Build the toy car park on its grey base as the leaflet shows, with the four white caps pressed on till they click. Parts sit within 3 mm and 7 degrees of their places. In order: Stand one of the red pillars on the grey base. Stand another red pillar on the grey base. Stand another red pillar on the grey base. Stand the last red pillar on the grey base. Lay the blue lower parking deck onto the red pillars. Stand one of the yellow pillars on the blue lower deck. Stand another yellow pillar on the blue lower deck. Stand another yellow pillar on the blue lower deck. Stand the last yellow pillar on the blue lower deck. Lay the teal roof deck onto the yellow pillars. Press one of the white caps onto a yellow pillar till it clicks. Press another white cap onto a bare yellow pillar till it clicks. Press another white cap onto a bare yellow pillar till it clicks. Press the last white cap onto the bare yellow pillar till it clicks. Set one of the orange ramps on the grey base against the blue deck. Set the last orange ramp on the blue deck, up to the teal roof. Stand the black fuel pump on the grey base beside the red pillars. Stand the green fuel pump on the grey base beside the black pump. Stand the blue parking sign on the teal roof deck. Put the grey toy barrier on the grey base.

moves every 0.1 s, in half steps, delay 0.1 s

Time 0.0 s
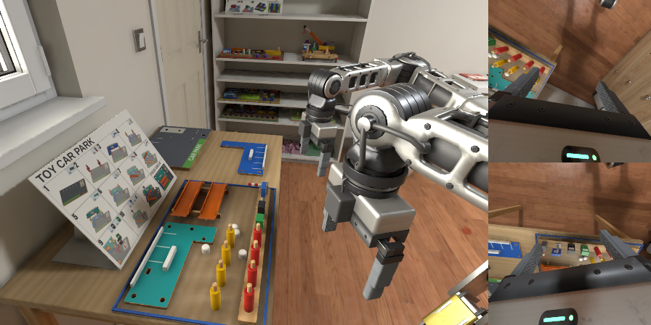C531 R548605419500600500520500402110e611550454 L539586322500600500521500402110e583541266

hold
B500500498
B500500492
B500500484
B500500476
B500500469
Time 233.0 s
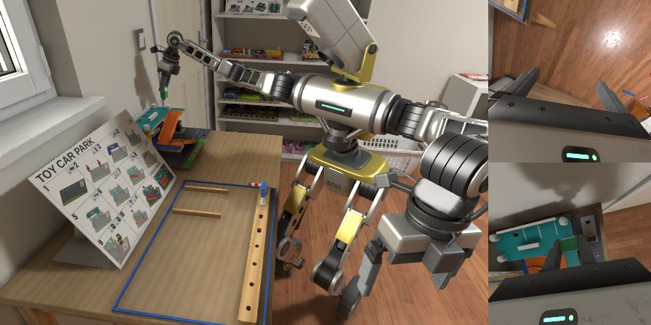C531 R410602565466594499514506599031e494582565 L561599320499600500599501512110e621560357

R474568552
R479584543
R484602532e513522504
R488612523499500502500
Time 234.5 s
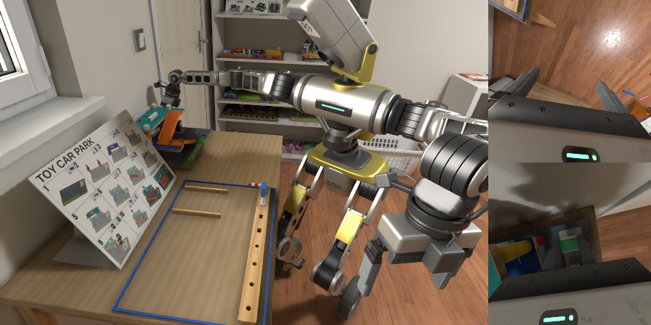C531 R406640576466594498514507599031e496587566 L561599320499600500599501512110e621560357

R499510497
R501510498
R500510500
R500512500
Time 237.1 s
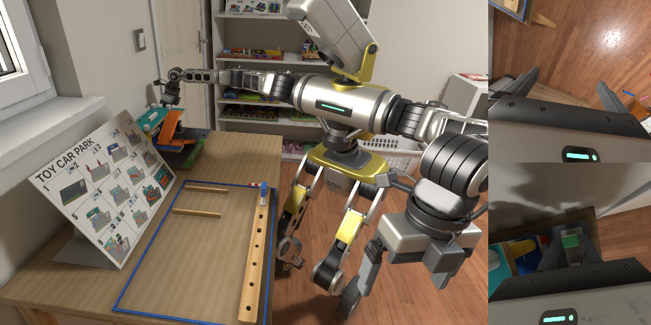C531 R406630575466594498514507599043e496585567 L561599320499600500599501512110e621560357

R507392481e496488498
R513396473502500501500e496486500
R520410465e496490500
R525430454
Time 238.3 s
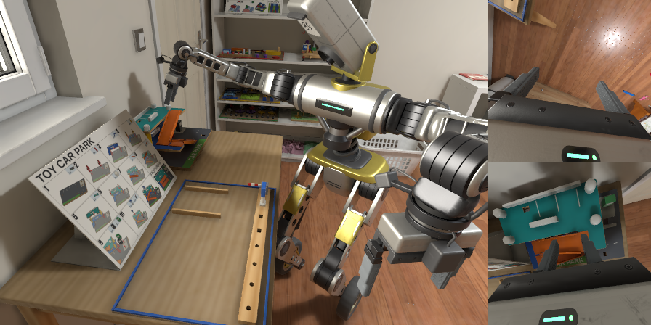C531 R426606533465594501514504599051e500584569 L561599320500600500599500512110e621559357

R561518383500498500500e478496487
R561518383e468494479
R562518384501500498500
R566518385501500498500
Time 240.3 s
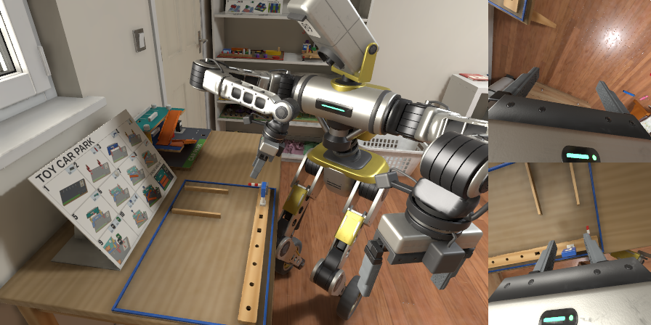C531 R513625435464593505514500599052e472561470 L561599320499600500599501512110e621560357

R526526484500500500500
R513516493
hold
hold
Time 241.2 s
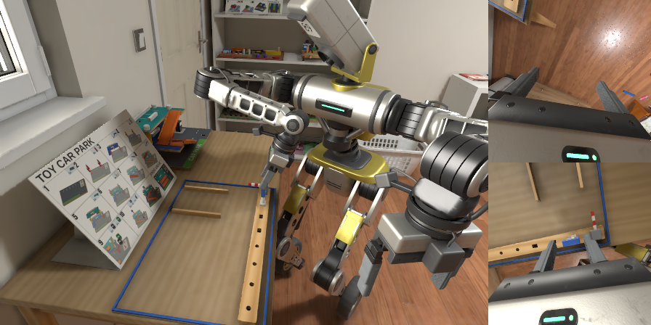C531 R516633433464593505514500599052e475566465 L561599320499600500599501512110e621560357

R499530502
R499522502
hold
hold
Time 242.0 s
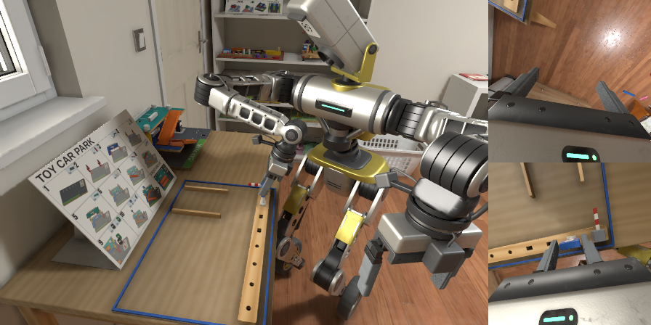C531 R516638433465593505514500599035e474569464 L561599320499600500599501512110e621560357

R500500500500500500490
R500500500500500500490
R500500500500500500490
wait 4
R500484500
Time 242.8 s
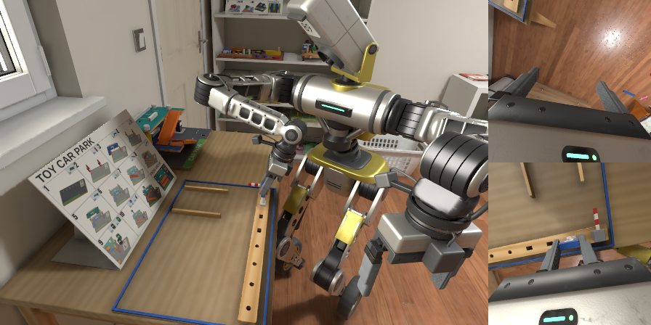C531 R516638433465593505514500599035e474569464 L561599320499600500599501512110e621560357

R496468503
R484462510
R468462520
R445458535
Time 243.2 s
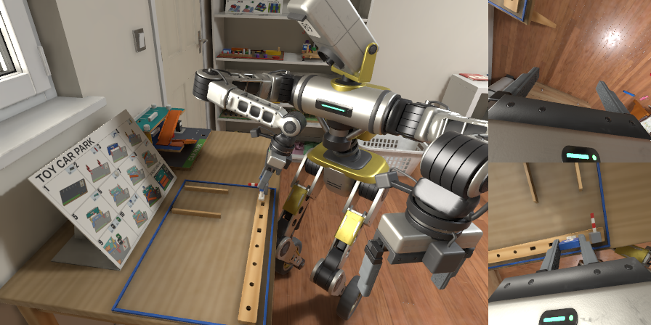C531 R513630435465593505514500599035e472564470 L561599320499600500599501512110e621560357

R427454548
R410452560e459478632
R400450566e468484649
R395450571e482498657
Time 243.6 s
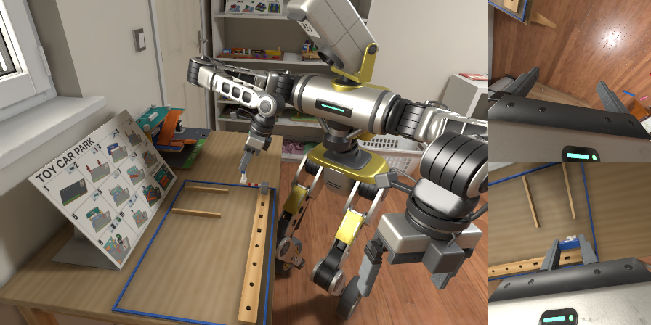C531 R495620448465594505514500599035e464560497 L561599320499600500599501512110e621560357

R395450571e498510653
R395450571
R395450568
R394452570
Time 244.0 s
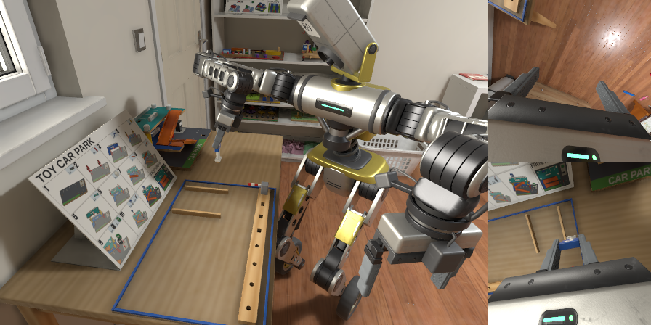C531 R473609463466594505513500599035e467565528 L561599320499600500599501512110e621560357

R393452572
R391454571
R391456571
R390460573
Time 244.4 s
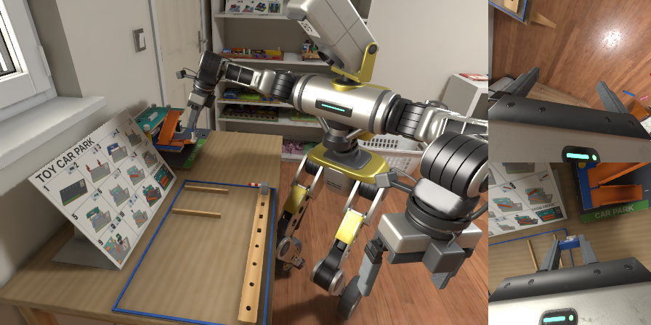C531 R448599481466594505513500599035e474571544 L561599320499600500599501512110e621560357

R388464572
R387470574
R386476573
R386486573
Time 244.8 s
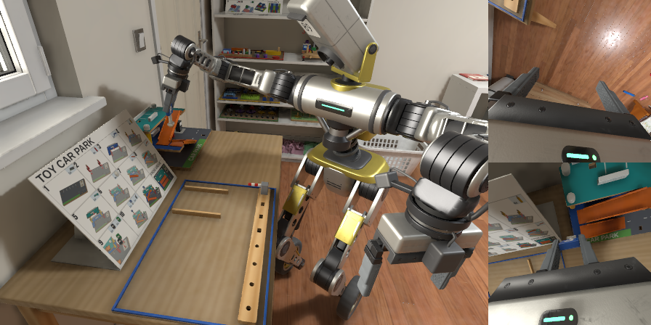C531 R428593495466594505513500599035e477574550 L561599320499600500599501512110e621560357

R387496574
R388508572
R395518568
R410522556
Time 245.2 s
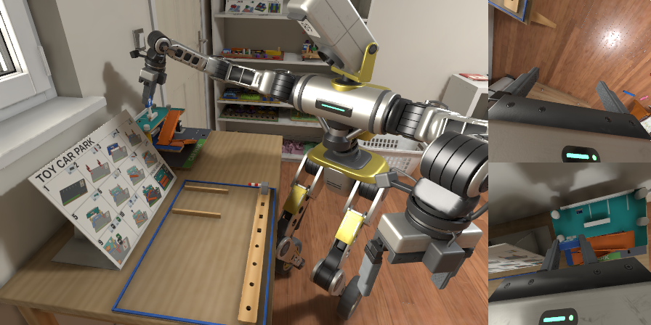C531 R406595511466594504513500599035e476574548 L561599320499600500599501512110e621560357

R429524545
R451524527
R473522513
R489512504
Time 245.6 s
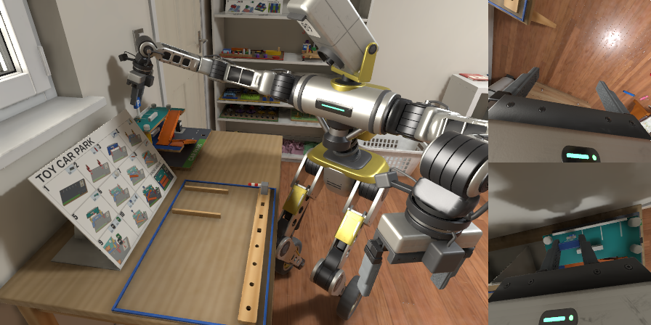C531 R395600518465594505514500599035e475573546 L561599320499600500599501512110e621560357

R496504500
R498502499
hold
hold
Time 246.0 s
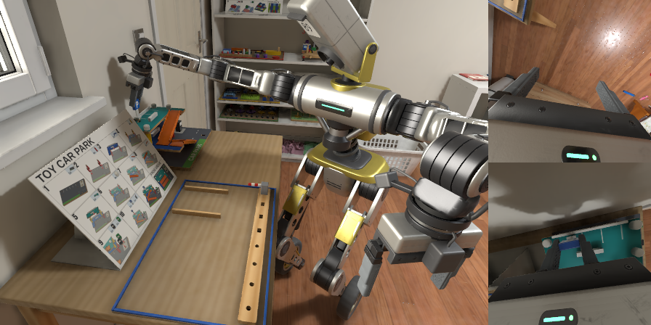C531 R395600518465594505514500599035e475573546 L561599320499600500599501512110e621560357

hold
R501502498
R502506496
R504508497
R502510501
R500510500
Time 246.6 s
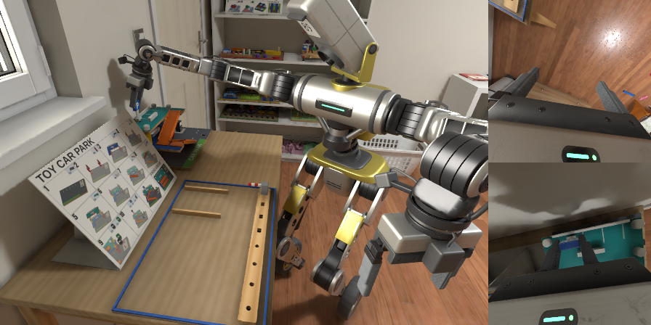C531 R395602518465594505514500599035e475574547 L561599320499600500599501512110e621560357

R500510500
R500510500
R500510500
hold
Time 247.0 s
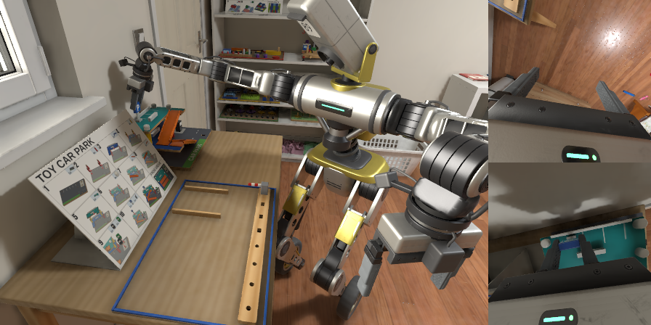C531 R395604518465594505514500599035e476574547 L561599320499600500599501512110e621560357

R500506500
hold
hold
R500500500500500500500
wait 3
R498502499500500500512
hold
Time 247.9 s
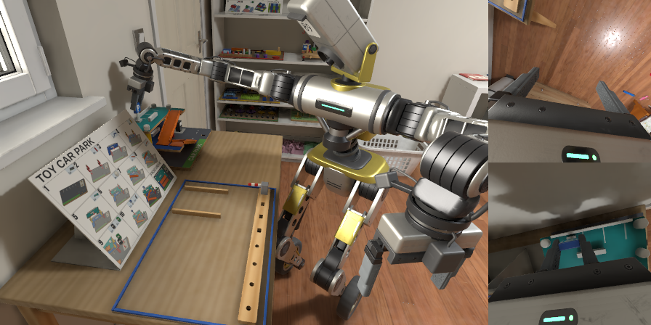C531 R395604518465593505514500599035e476574547 L561599320499600500599501512110e621560357

R500500500
hold
R500492500
R500478500
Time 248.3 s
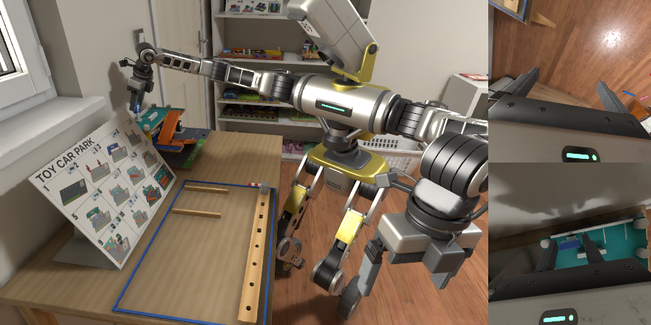C531 R395603518465593505514500599047e476574547 L561599320499600500599501512110e621560357

R504462497
R511452492
R521456484
R536476473501500498500
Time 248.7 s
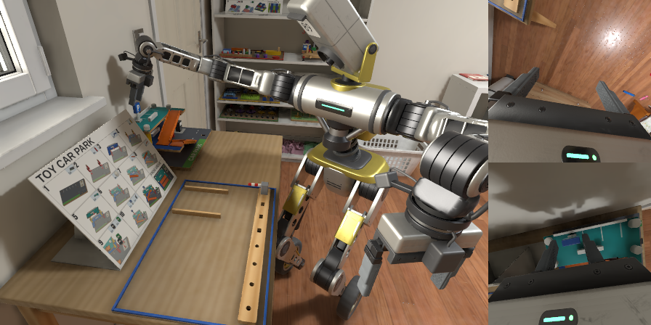C531 R397595517464593505514500599047e475573546 L561599320499600500599501512110e621560357

R550498462499500497500
R567520451500500496500
R584534439499500493500
R597540430499500493500
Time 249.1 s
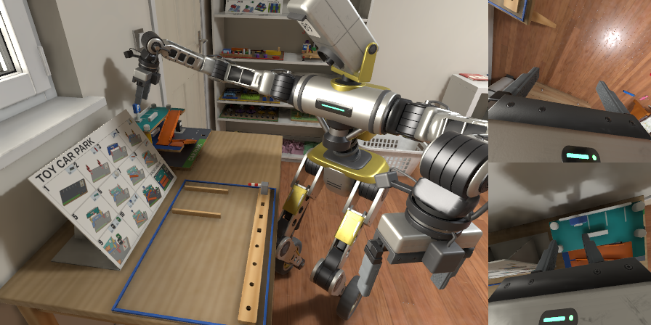C531 R409596508466594505514500599047e477574549 L561599320499600500599501512110e621560357

R604544426499500493500
R607546424497500492500
R607546424498502490491
R609544425498500490500
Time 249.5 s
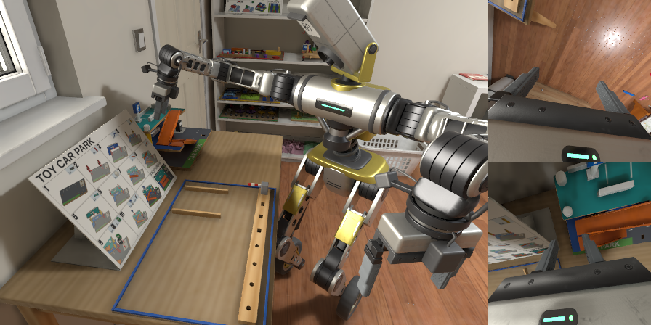C531 R430605491471595504514500599044e477575550 L561599320499600500599500512110e621560357

R610544427498500490500
R611544430498500490500
R613546434500500491500e477490457
R617546435500500491500e472484448
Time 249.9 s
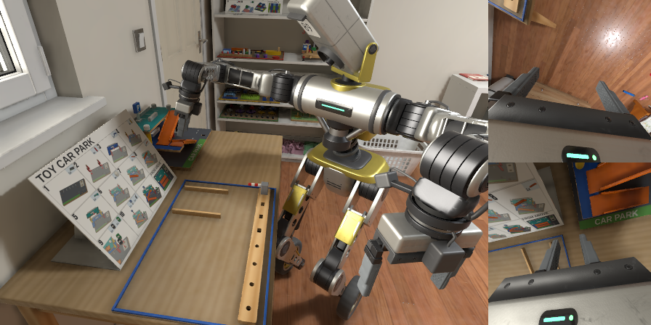C531 R456616474477597504514499599038e473574543 L561599320500600500599500512110e621560357

R617544440497500492500
R618544443497500492500
R621544446498500490500
R622542449498500490500
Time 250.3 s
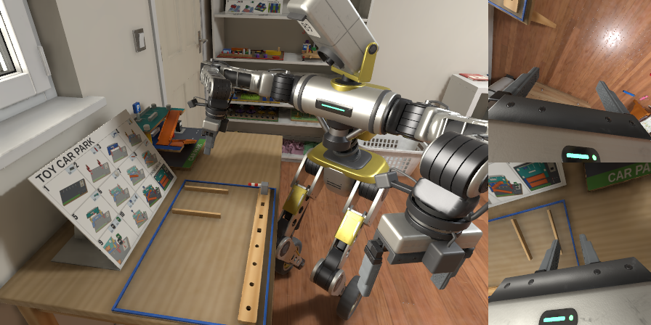C531 R478624463481598503514500599038e466573528 L561599320500600500599500512110e621560357

R622542453498500490500e479502385
R622542458499500493500e485504374
R614540463499500493500e500510370
R600534469
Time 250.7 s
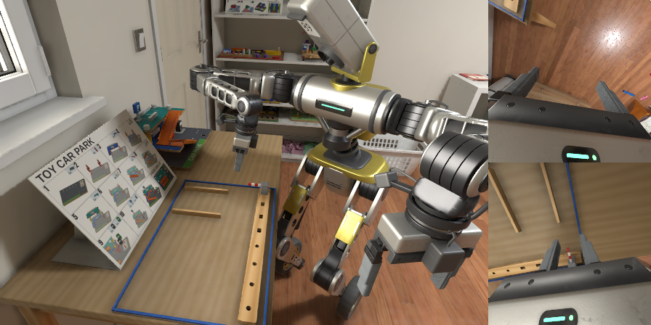C531 R503632453486599502514500599038e462574501 L561599320499600500599501512110e621560357

R579526477
R555516483
R534514490
R515506496499500497500
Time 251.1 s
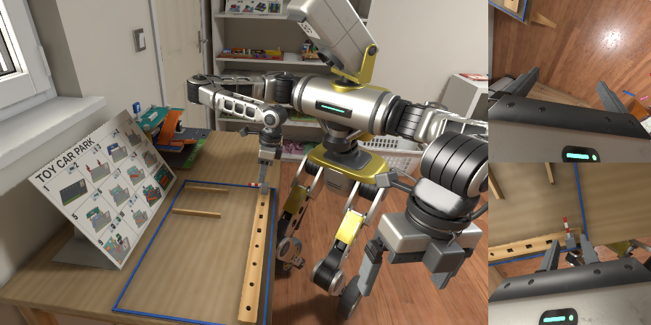C531 R518638448487599502514500599038e465576485 L561599320499600500599501512110e621560357

hold
hold
R498500499500500500500
R498504499 Le501492498
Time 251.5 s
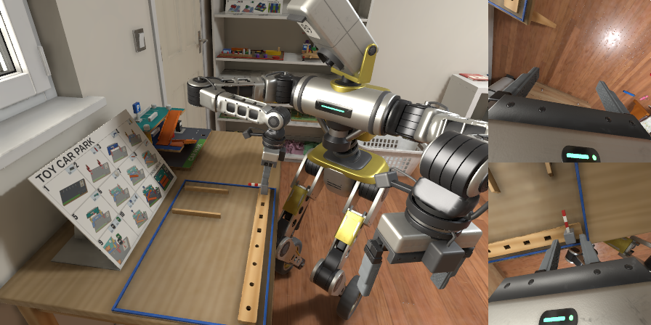C531 R519638448488599502514500599038e465577485 L561599320499600500599501512110e621560357

R500512500
R500522500
R501532498
R501534498
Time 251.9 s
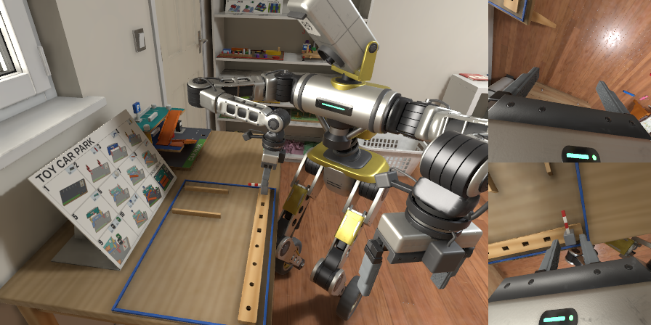C531 R519641448488599502514500599038e465579485 L561599320500600500599500512110e621559357

R500528500500498500500
R499518502
R500508500
hold
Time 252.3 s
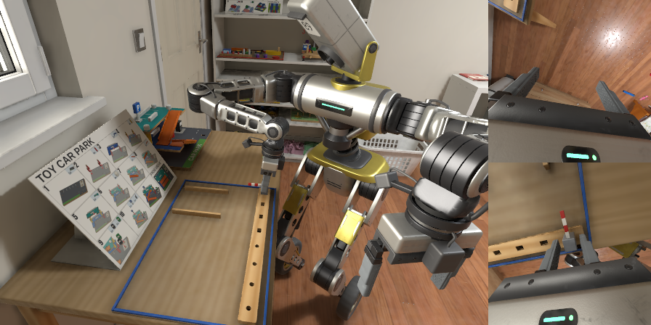C531 R519647448488599502514500599038e465582485 L561599320499600500599501512110e621559357

hold
R500500500500500500462
hold
hold
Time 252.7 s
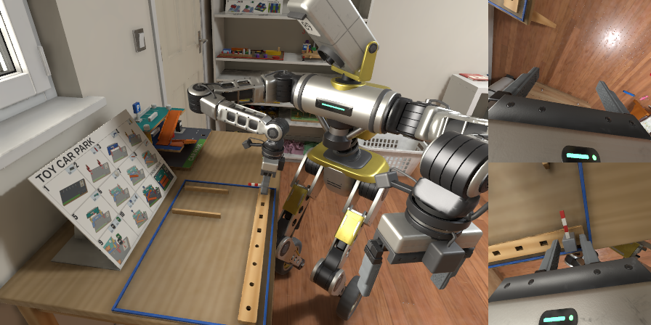C531 R519647448488599502514500599021e465582484 L561599320499600500599501512110e621559357

hold
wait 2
R500484500
R496472498
R486468497
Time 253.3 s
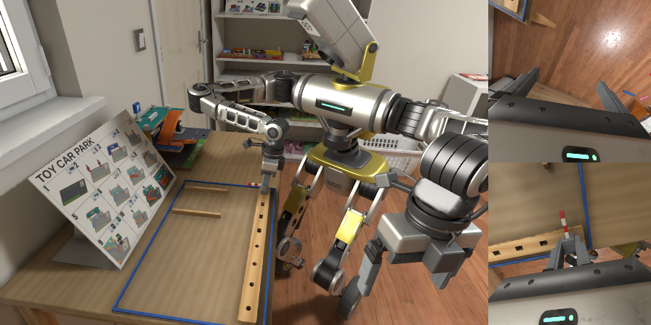C531 R519644448488599502514500599021e465580485 L561599320499600500599501512110e621559357

R470474496
R444480492
R421486488
R404492486e488486572
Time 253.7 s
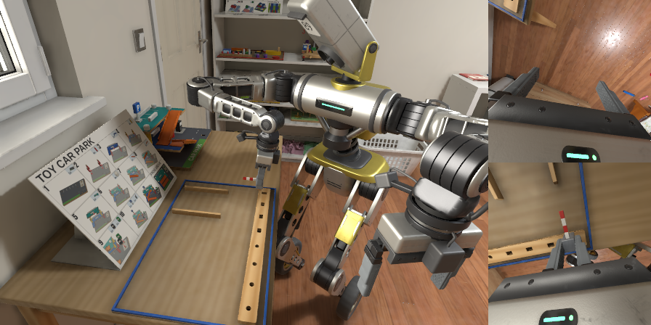C531 R510640447488599502514500599021e463577495 L561599320499600500599501512110e621559357

R397496487e494488571
R402498496e497492564
R416498507
R425494525
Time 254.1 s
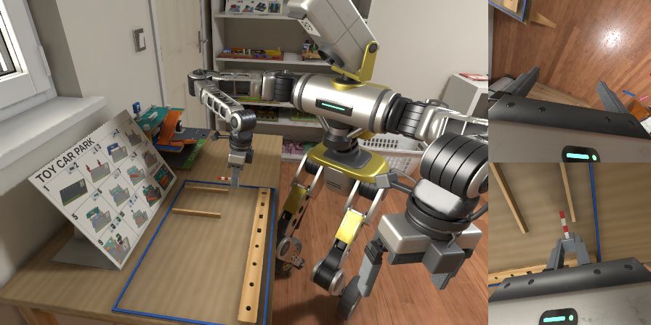C531 R488639446489599502514500599021e462575509 L561599320499600500599501512110e621559357

R429496543
R433496563
R440496580
R447496598
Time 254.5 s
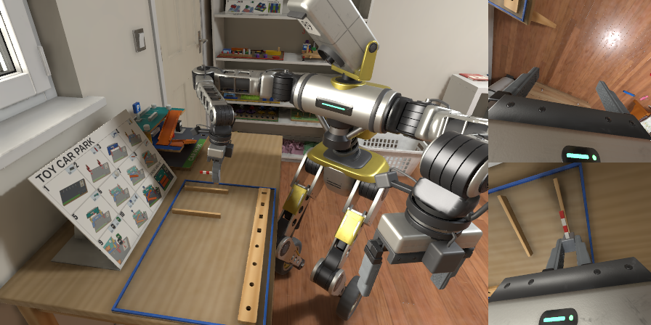C531 R475638456488599501514500599021e466576529 L561599320499600500599501512110e621559357

R451496612
R457496622
R462494626502502501500
R467494629e599512607
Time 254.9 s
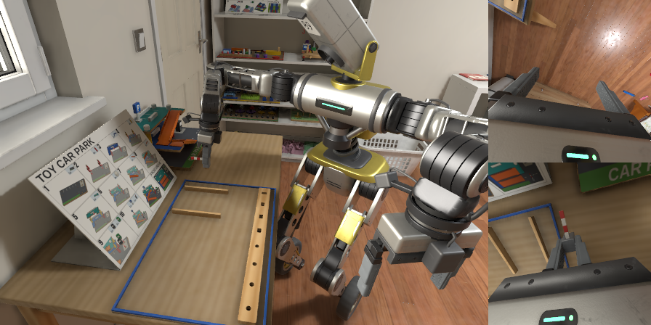C531 R465637484488599501514500599021e481577555 L561599320499600500599501512110e621559357

R473496630e607520596
R476496629
R478496630
R477494632
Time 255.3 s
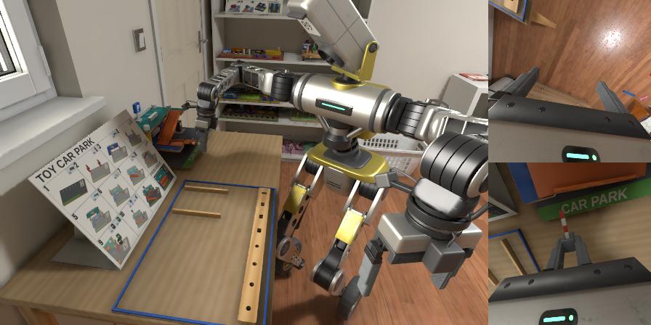C531 R460636512488599501514500599021e505580572 L561599320499600500599501512110e621559357

R477494632e592508535
R478496630e580510524
R479498628e568506516
R481504620e555502512
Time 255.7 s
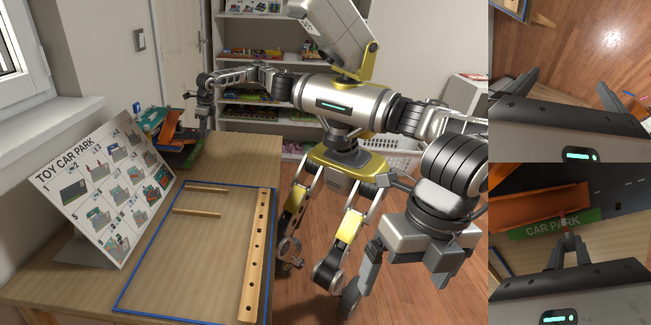C531 R457635536488599502515500599021e523582578 L561599320499600500599501512110e621559357

R482512607e535498506
R485522584e519504503
R488528559
R494534535
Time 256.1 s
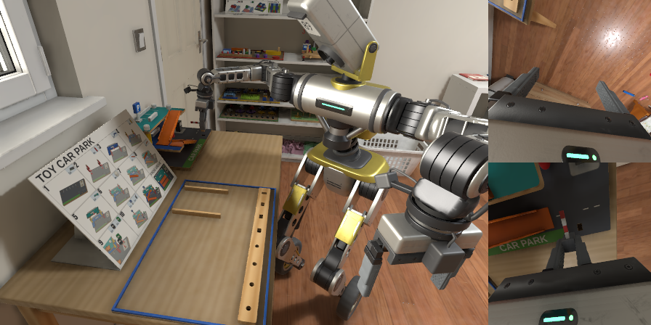C531 R454638557488599501515500599021e529582578 L561599320499600500599501512110e621559357

R496532516
R500520504
hold
hold
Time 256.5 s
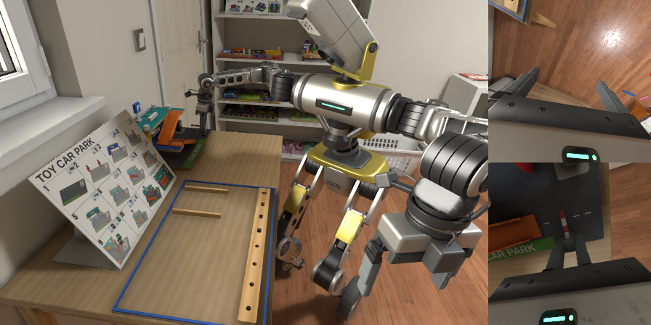C531 R453644561488599502514500599021e529583578 L561599320499600500599501512110e621559357

hold
R498500499
R498504499
R500508500500498500500
R500510500
